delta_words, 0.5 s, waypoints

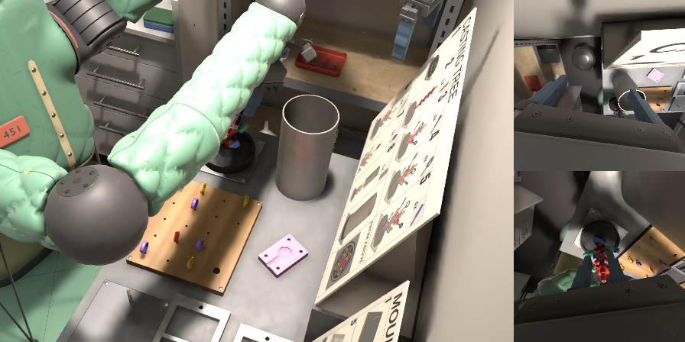R 14 765 824, -25 96 -11, 43 1 -90, 28. L 294 578 807, 0 100 0, -58 0 -81, 110. Camera 899, 3 76 65, 100 -5 0

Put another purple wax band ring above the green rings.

R left 45 up 49 near 54 tipnear 3 cw 15 tipright 17 L left 1 tipaway 0
